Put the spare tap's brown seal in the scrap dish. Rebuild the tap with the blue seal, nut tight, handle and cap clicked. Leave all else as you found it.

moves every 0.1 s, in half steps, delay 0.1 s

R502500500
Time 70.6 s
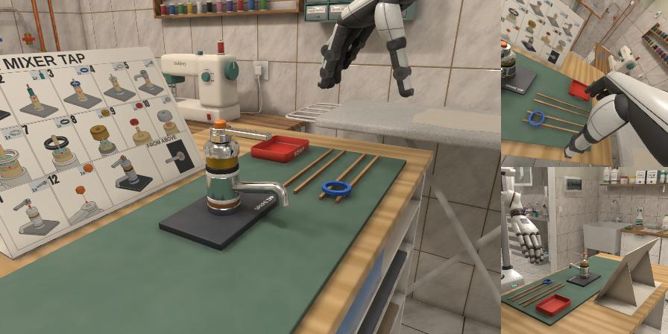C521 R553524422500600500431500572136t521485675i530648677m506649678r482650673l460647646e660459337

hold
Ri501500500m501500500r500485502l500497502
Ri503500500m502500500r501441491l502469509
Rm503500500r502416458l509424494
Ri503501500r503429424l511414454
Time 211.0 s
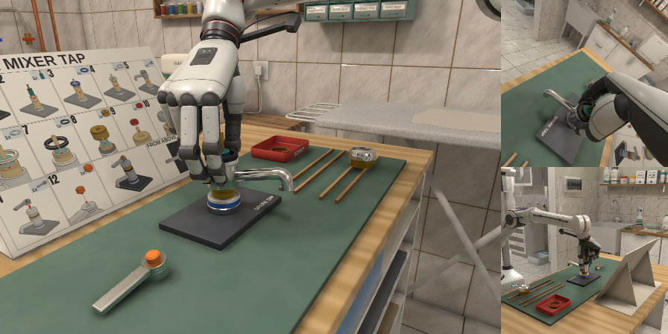C521 R488550384506600498462500407043t520533676i534597678m509597678r486561579l469559572e587487375

R504516498
hold
hold
hold
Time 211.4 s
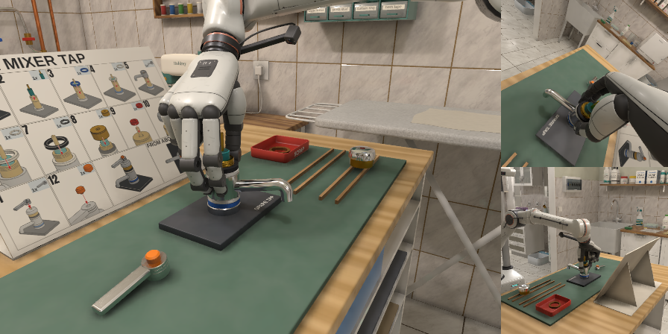C521 R488554384506600498462500407043t520533676i534597678m509597678r486561579l469559572e587487375

R504498498t501513497i499493498m500494498
Rt501500500i500499500m500499500
Rt500499500i500501500m500501500
R504498500t500499500i500502500m500502500
Rt500499500i500503500m500502500
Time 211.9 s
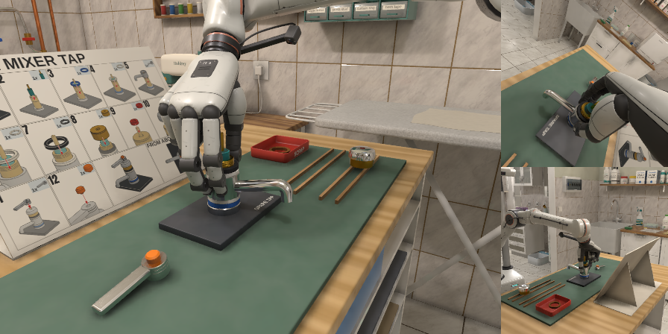C521 R488554384506600497462500407047t520530677i534598679m509598678r486561579l469559572e587487375

Rt501498500i500503500m500503500
Rt501496500i500506500m500506500r500498505l501498504
Ri500504500l500498504
Rt501499500r500498510l501497508
Rt501501500r500498507l500499505
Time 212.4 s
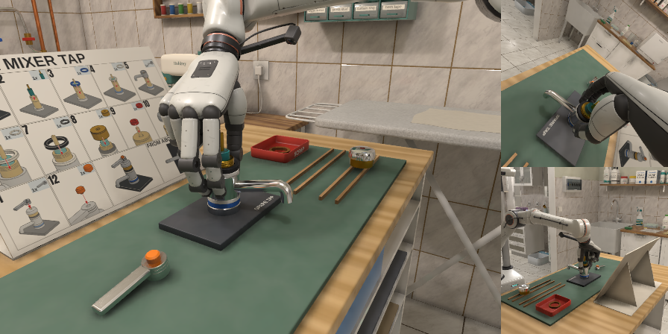C521 R488554384506600497462500407056t521527677i534604678m509604678r486559583l469558575e586487376

Rr500500505l501500505
Rr500500503l501500502
Rr500500503l501500502
Rl500500502
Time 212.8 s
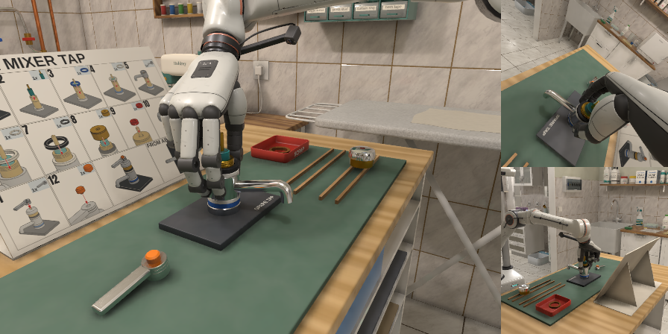C521 R488554384506600497462500407056t521528677i534605679m509605678r486558591l470556582e586487376

Rr500499502l500500502
R502488500t500496500i500504500m500504500l500499502
R502470500
R504446500
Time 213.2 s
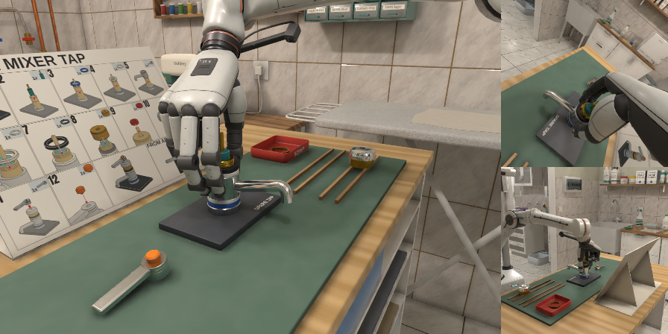C521 R488553384506600497462500407059t521526677i534607679m509607678r486557594l469556584e586487376

R504426500
R502414500
R504412500
R516430509500508500500
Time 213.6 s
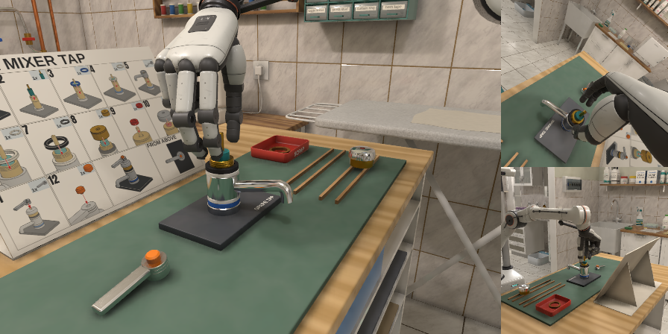C521 R488536384505600497462500407063t521524677i534609679m509609678r486557594l469555584e586488376

R535458524502524500500
R550478533502534500500
R558496539500538500500
R562510543502542500500
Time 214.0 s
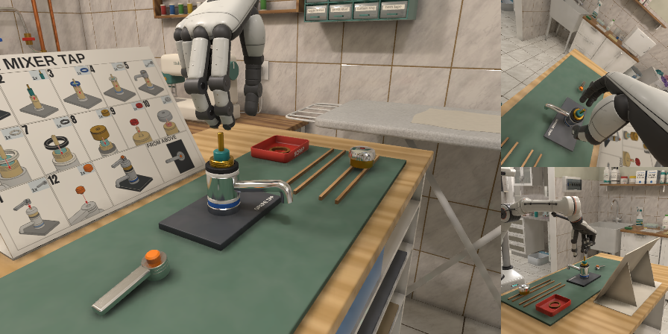C521 R496528390505600497445501416063t521524677i534609679m509609678r486557594l469555584e595479375

R568516545502546500500
R579518552502552502500
R587520560504556502500
R589520561504558500500
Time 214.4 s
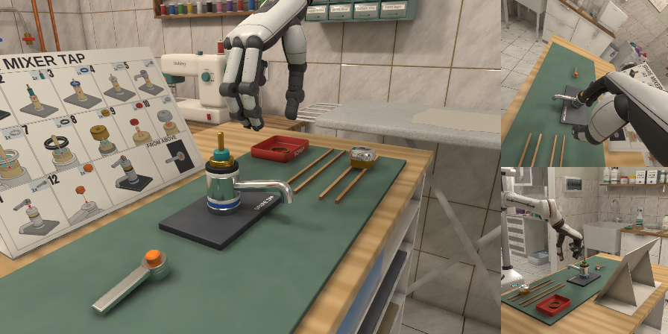C521 R512533401504600496418501443063t521524677i534609679m509609678r486557594l469555584e615466369

R585522558504558500500
R587522560506558500500
R587522560506558500500
R585522558506558500500
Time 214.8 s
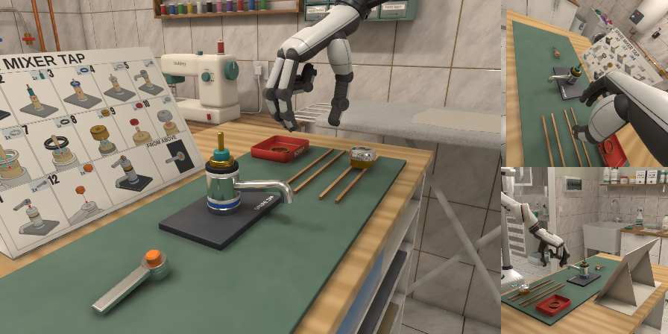C521 R530538414501600496401501485063t521524677i534609679m509609678r486557594l469555584e634459359

R585522558506558498500
R587522560506558498500
R583522558504556498500
R575524554504554498500
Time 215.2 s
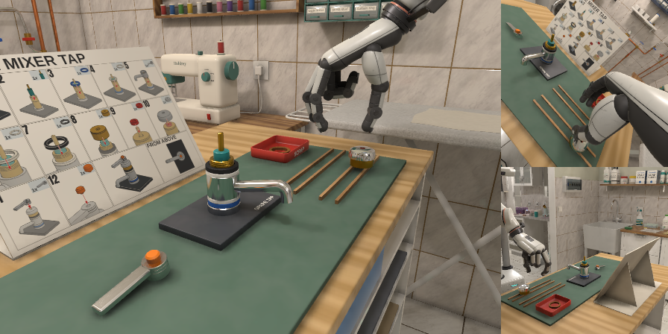C521 R549544427499600498405500530063t521524677i534609679m509609678r486557594l469555584e647457348

R560526543506546496500
R535530526504524496500
R517528513
R506516504
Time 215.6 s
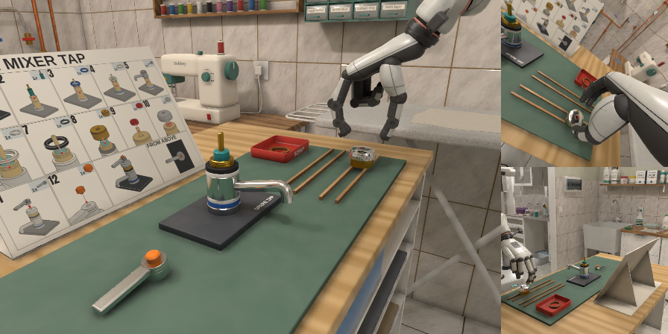C521 R560550435499600499416500554063t521524677i534609679m509609678r486557594l469555584e651458343

R502504500502500498500
hold
R500498500
R500504500
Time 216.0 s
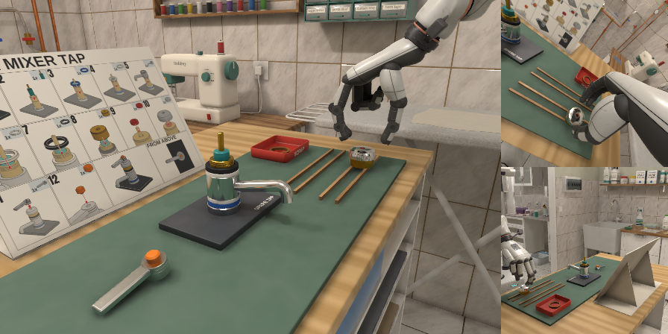C521 R560552436500600500416500554063t521524677i534609679m509609678r486557594l469555584e650458343

R500520500
R500536500
R500548500
R500548500
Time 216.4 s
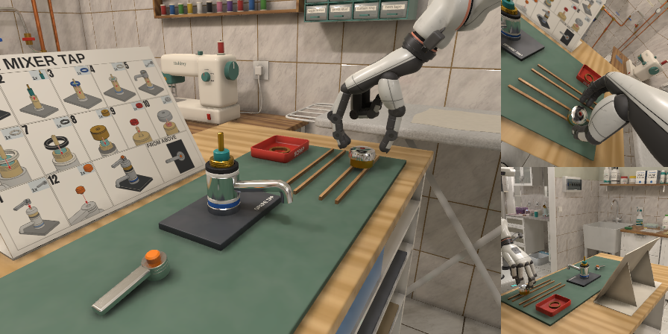C521 R560557436500600500416500554063t521524677i534609679m509609678r486557594l469555584e649458345

R502538500
R502522500
hold
hold
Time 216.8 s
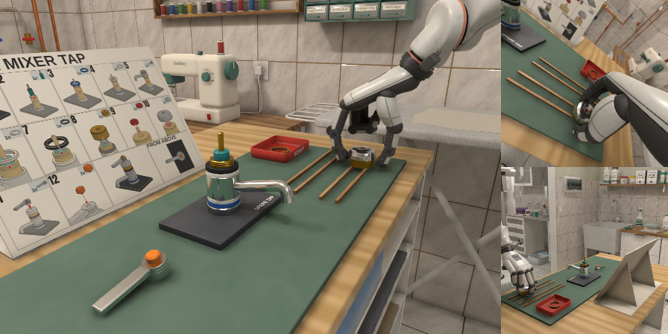C521 R560565436500600499416500554063t521524677i534609679m509609678r486557594l469555584e647457347

R500498500
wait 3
R500500500
hold
hold
Rt500502500i500498499m500498499
Rt500506500i500494499m500494499
Ri500494500m500495500
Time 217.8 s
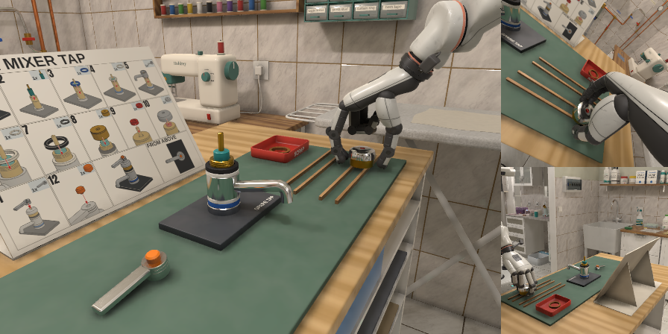C521 R560565436500600500416500554063t521524677i534608678m509609678r486557594l469555584e647457348

Rt500505500m500496500
Rt500504500i500496500m500496500
Ri500495500m500495500
Rt500504500i500495500m500495500
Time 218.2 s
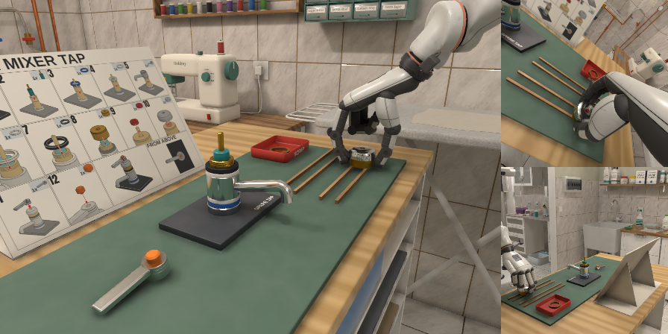C521 R560565436500600500416500554050t521531677i534602678m509603678r486557594l469555584e647457348

Rt500499500i500495500m500496500
Ri500499500m500495500
Rt500503500i500498500m500499500
Rt501518496i499493498m500495498r500501497l501500498
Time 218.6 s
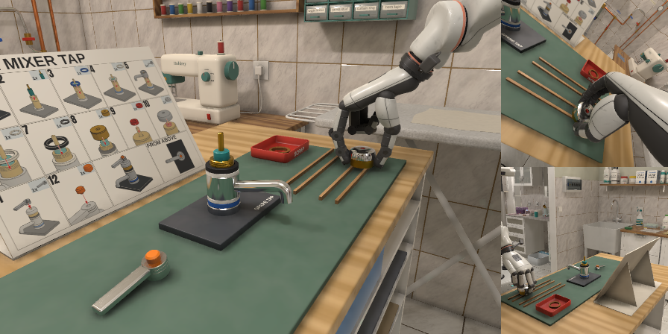C521 R560565436500600500416500554046t521530677i534597678m509597678r486557594l469555584e647457348

Rt503531492i498486496m499490496r500500496l501501496
Rt503536489i498483495m499485494r500500496
R500498500t503533490r500500496l501501496
Ri498481495m500484494r500500496l501501497
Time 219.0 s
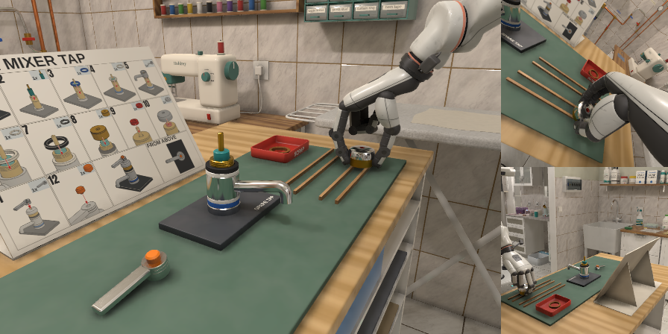C521 R560565436500600500416500554040t521535676i534597678m508597677r486557590l470556581e647457348

Rr500500496l501501497
Rr499501496l500501497
hold
R502486500t503533490r499501496l500501497
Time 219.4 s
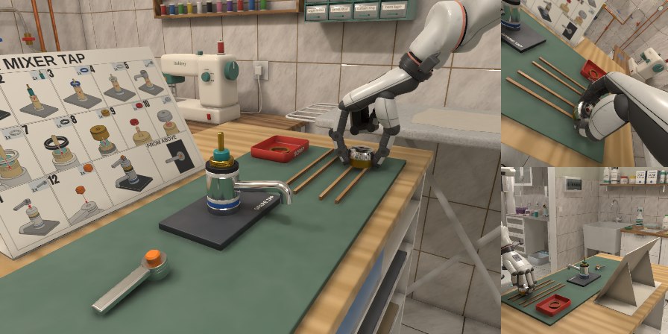C521 R559565436500600500416500554039t521536676i535596678m509597677r486557585l470557577e647457348

R502468500
R500452498r500501497l500501497
R498440496
R488438491500494500500r500502498
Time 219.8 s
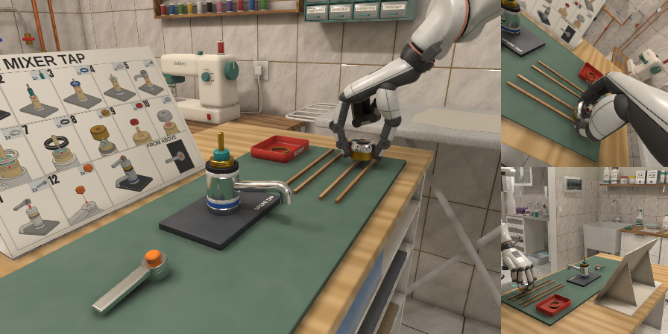C521 R559559436500600500416500554039t521536676i535596678m509597677r486558581l469559574e649458346

R479442487500488500500
R463452474500472500500
R444458459500454500500t504533491r499502499
R430464450498444500500
